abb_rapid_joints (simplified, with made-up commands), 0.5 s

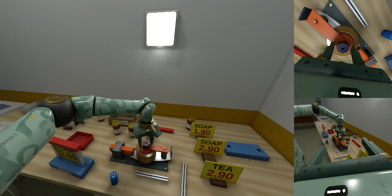R joints -3 48 49 133 -80 84 -73, 359 -297 1152, 49 86 -14, 85 -44 28, 110. L joints 106 19 -107 81 -108 91 -116, 549 88 925, 0 -1 -100, -53 85 -1, 50. Torso joints 289. Base. Camera 177 16 1357, 89 16 -42, 18 -98 0
T_ROB_R: MoveAbsJ [-3.3,47.7,49.2,132.8,-79.9,83.9,-72.8], v10, fine, tool0;
T_ROB_R: g_MoveTo 110.0;
T_ROB_L: MoveAbsJ [106.3,19.2,-107.1,80.7,-107.5,90.8,-115.7], v10, fine, tool0;
T_ROB_L: g_MoveTo 50.3;
Set_torso [288.5];
Set_base [0.0,0.0,0.0];

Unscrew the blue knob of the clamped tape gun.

T_ROB_L: MoveAbsJ [106.6,19.0,-108.1,80.7,-106.5,89.8,-128.6], v10, fine, tool0;
